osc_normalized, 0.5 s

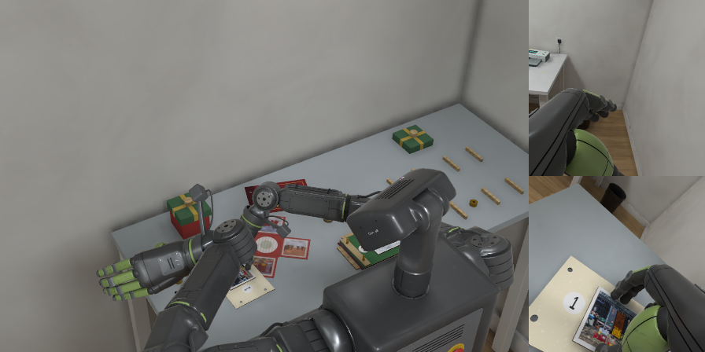R 535 97 820, 1 0 -100, -6 100 0, 58, tips 14 11 125, 23 82 125, 6 85 125, -10 42 58, -22 41 53. L 323 420 1215, 73 27 -62, 22 -96 -17, 96, tips 15 12 123, 21 -106 124, 4 -106 125, -13 -107 122, -28 -104 102. Base. Camera -654 688 2250, 67 -38 -64, -50 -87 0

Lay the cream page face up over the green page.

[-0.001, 0.001, 0.045, 0.000, 0.000, 0.000, 0.11, 0.005, 0.015, -0.006, 0.005, -0.007, -0.001, -0.001, -0.007, -0.001, 0.002, 0.005, -0.007, 0.005, 0.006, -0.005, 0.000, 0.000, 0.000, 0.000, 0.000, 0.000, -1.00, 0.000, 0.000, 0.000, 0.000, 0.000, 0.000, 0.000, 0.000, 0.000, 0.000, 0.000, 0.000, 0.000, 0.000, 0.000, 0.000, 0.000, 0.000]
